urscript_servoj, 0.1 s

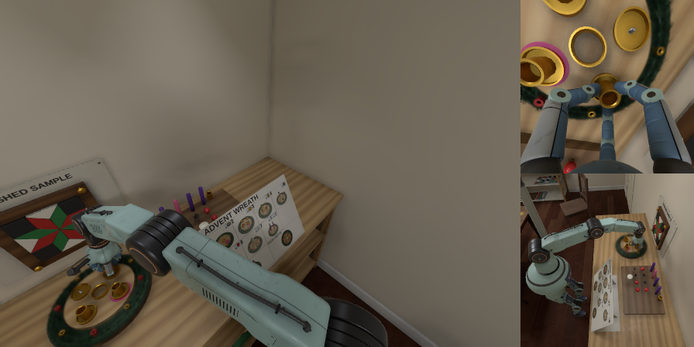R joints -19 70 39 9 57 18, 684 273 74, 11 19 -97, 99 -8 10, 23, tips 0 -19 146, 19 9 147, -16 10 145. Torso joints 315. Base. Camera 30 148 782, 56 -57 -60, -71 -70 0
servoj([-0.3245, 1.2265, 0.6874, 0.1486, 0.9866, 0.3158])
rq_move(214)
set_thumb([0.000, -0.019, 0.146])
set_index([0.019, 0.009, 0.147])
set_middle([-0.016, 0.010, 0.145])
set_torso([0.315])
set_base([0.000, 0.000, 0.0000])

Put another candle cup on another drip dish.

servoj([-0.3243, 1.2303, 0.6807, 0.1558, 0.9905, 0.7699])
rq_move(241)
set_thumb([0.001, -0.010, 0.141])
set_index([0.001, 0.003, 0.138])
set_middle([-0.006, 0.005, 0.142])
set_base([0.000, 0.000, -0.0001])
